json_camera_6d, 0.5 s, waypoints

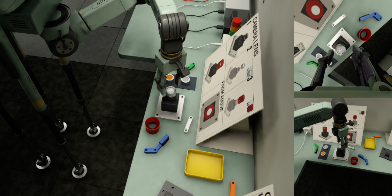R 78 -45 938, 4 61 79, -86 42 -29, 54. Base. Camera 866, -4 -60 -80
{"arm": {"position": [0.078, -0.045, 0.938], "rotation": [0.509, 0.668, -0.543, -0.860, 0.422, -0.287], "gripper": 0.054}, "base": [0.000, 0.000, 0.000]}

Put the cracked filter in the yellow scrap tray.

{"arm": {"position": [0.083, -0.049, 0.944], "rotation": [0.354, 0.735, -0.578, -0.934, 0.303, -0.187], "gripper": 0.054}, "base": [0.000, 0.000, 0.000]}
